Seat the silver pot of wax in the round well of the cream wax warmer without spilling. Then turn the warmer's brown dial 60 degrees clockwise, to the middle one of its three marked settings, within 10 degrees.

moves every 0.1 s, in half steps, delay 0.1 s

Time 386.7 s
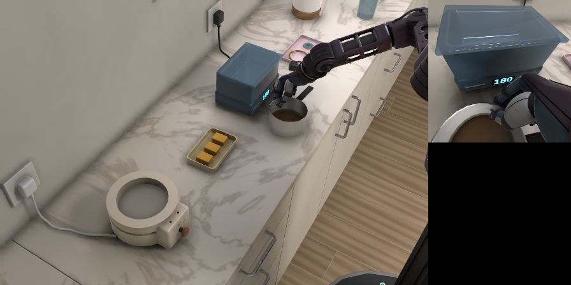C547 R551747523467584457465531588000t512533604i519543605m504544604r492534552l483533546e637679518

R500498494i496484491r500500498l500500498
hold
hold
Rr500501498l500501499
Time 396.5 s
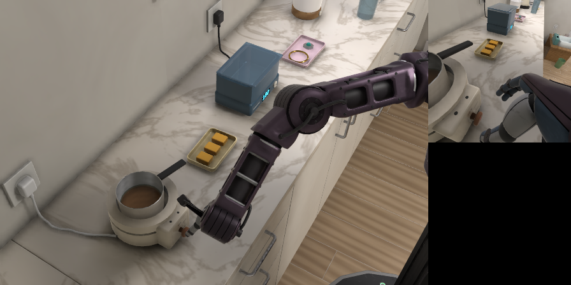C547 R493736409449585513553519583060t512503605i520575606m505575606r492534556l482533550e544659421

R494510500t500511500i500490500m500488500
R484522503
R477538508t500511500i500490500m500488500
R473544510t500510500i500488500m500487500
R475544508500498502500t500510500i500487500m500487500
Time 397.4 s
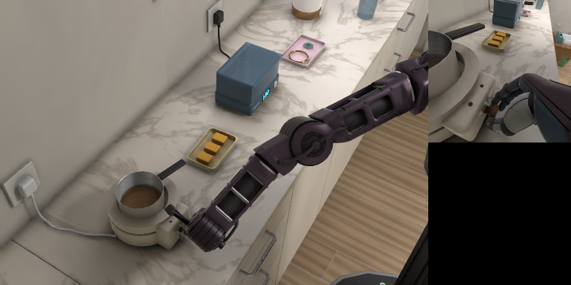C547 R486747411449585513552519583018t512523604i520553605m505553605r492534556l482533550e548678416

Rt504528488i497485494m500484492r500500497
Rt504529487i497485494m499484492l501500498
Rt504528488m499484492r500500498l501501498
Rr500500498
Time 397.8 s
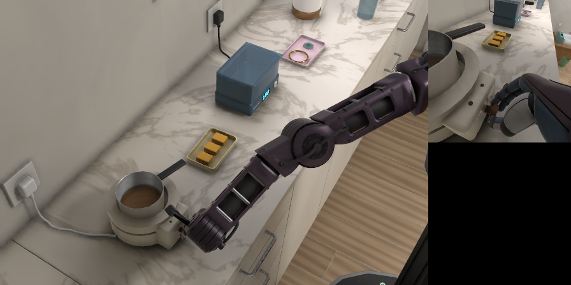C547 R486747411449585513552519583013t511526603i519552605m503551605r492534553l482533548e548677416

Ri498484493r500500498l500500498
Rt504525490i498484494r500500498l500500498
Rt503523490i498485494m500486493r500500498
Rt503522491i498486494m500487493r500500498l500500498
Rt503521492i498487495m501487494r500501498
Rt503520492m502488494l500501498
Rt503520493i497488496m501488494r500501499
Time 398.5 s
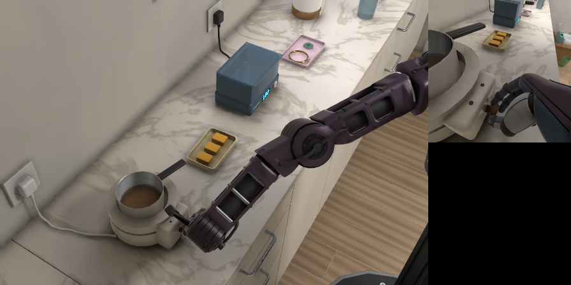C547 R486747410449585512552519583013t513526603i521552605m504551605r492534549l482534544e548678416

Rt501519493m500489495r500501499
R498500504498500502500t501518494i496488496
R498500506490500507500
R500500506483500511500t501517494i497488496m500490495r499501499
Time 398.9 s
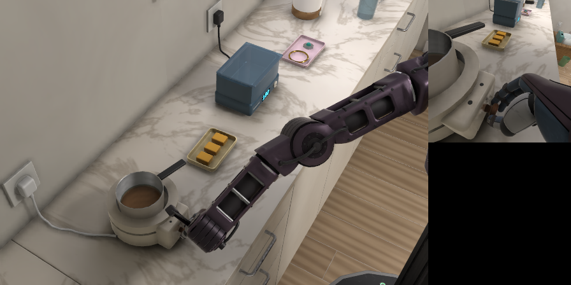C547 R487747411448584510551522583014t513525604i520552605m505551605r492535548l482535543e546675418

R501502508473502518500i498489496e471440566
R501502508469502520500e474452576
R500502506465500521500e478462578
R500502506465500521500t503521493i497489496m500489495e486470579
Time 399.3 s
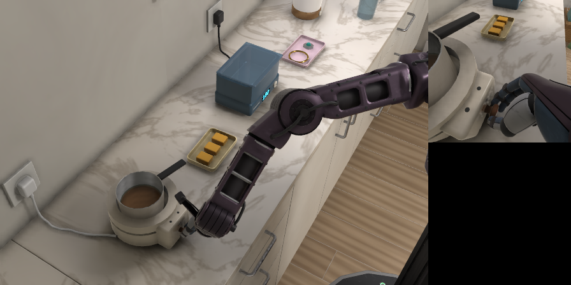C547 R487747411437578495548543577014t512524604i521551605m505551605r491536547l482535543e541665431

R500502506465500521500t503522491m500488494e490484581
R500502506466500523500t503523491i497488495
R500502504466500523500e498502574
R500502504466500523500m500487494e502512576
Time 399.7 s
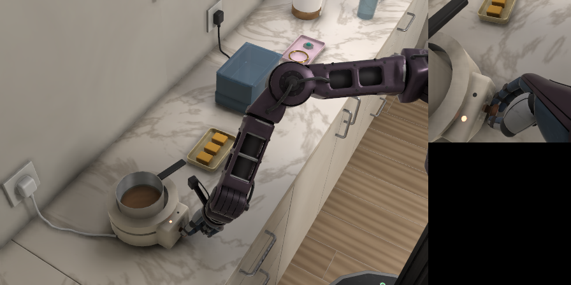C547 R487747411427565478539566564014t512525604i520551605m504551605r491536547l482535543e540663445

R500502504465500521500e506520576
R500502504465500521500e510528573
R500502504465502521500
R500502504466502523500
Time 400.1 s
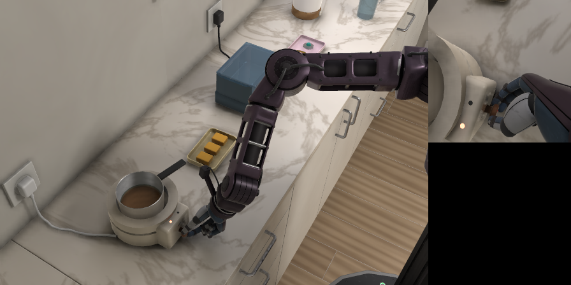C547 R487748412419548465529583547014t512525604i520551605m504551605r491536547l482535543e541668459

R500502502466500523500t503521492
R500502502467500521500
R500502502473500516500
R500500502483500511500
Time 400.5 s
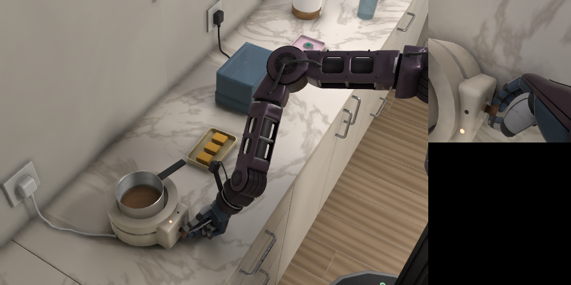C547 R487748412414529457518594528014t512525604i520551605m504551605r491536547l482535543e545674468

hold
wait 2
R498494500t501510497i499494498m500494497
Rt499500500i500499500m500499500
R500492500t500498500i500502500m500502500
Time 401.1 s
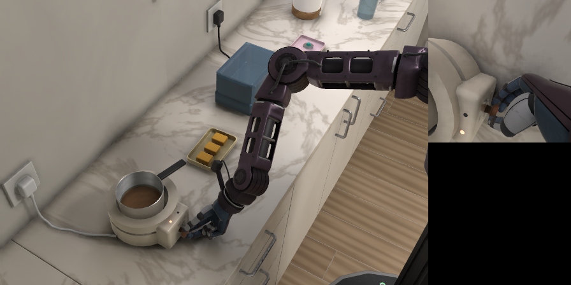C547 R487748412414526456515595525014t512525604i520552605m504551605r491536547l482535543e545675470

R502490500t500496500i500504500m500504500
R510486501t501490500i500510500m500513500r500500501l500500501
R522482504t501485500i501519499m501520499r500497503l501498502
R539474509502502500500t501487501i499518499m502520499r500498505l500499504
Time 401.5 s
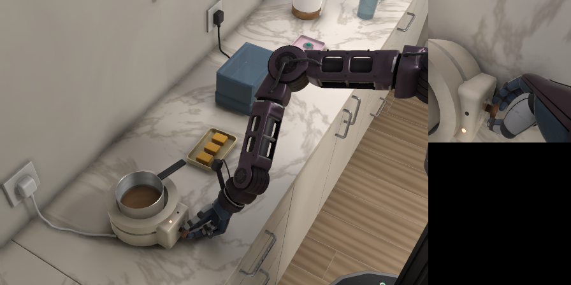C547 R488746412414525456515595525029t512518604i521560605m504560606r491536548l482535543e546674472

R553466510504500498500i499509500m501509500r500499503l500499503
R566456503508500495500i499501500m501500500r500500502e504464522
R571448491510500493500m500497500r500500502l500500501
R565446479512500493500i500498500m500498500l500500501
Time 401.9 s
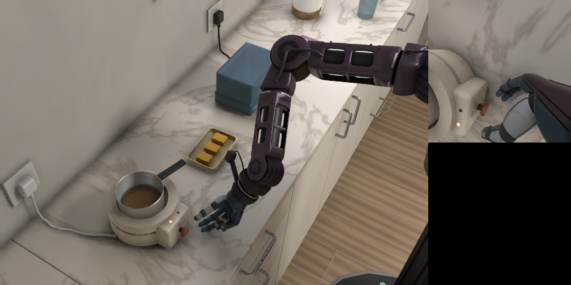C547 R499740414414529457517594529052t513507605i520572605m505572605r491534552l482533547e547668476

R554452472512500493500
R540462473510500493500r500500502l501500501
R529474480508500495500l501500501
R515484489r500500502l501500501
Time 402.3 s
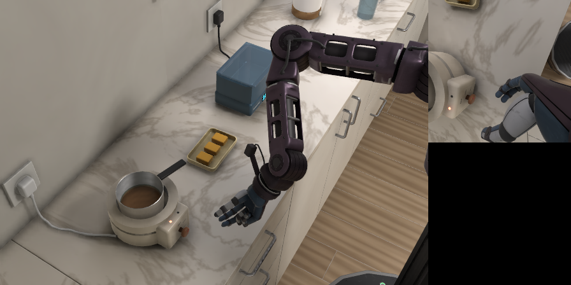C547 R508731410416535460522591535051t513507605i520571605m505571605r491534554l482533548e545663473

Rl500500501
Rl500500501
R502500498l500500501
hold
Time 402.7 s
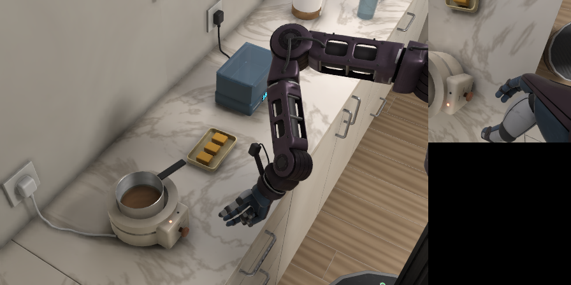C547 R509730409416536460522591536051t513507605i520571605m505571605r491534555l482533549e545663473

hold
hold
R502500498
hold
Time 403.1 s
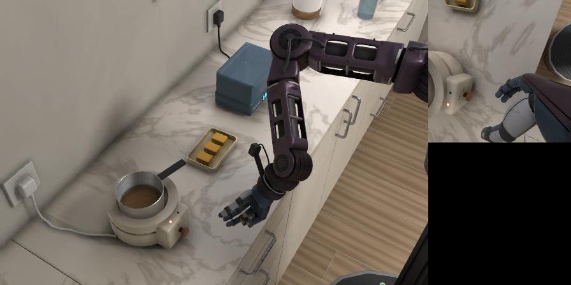C547 R509730409416536460522591536051t513507605i520571605m505571605r491534555l482533549e545663473

hold
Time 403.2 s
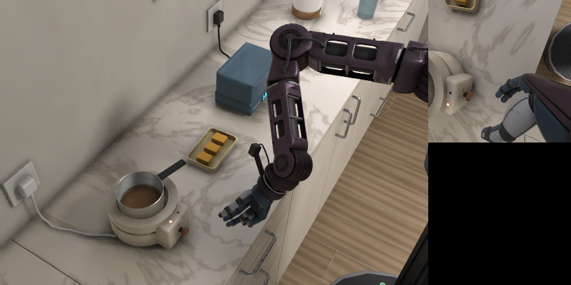C547 R509730409416536460522591536051t513507605i520571605m505571605r491534555l482533549e545663473

hold
hold
hold
hold
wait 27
done
